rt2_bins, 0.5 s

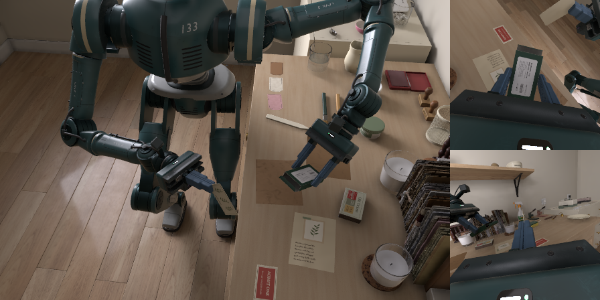R 457 155 152, 54 81 22, 83 -56 5, 0. L 382 376 138, 48 -52 -70, -72 -69 1, 53. Camera 988 262 830, -69 -9 -72, -12 99 -1

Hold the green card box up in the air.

0 131 128 152 156 196 147 254 134 56 133 108 106 117 145
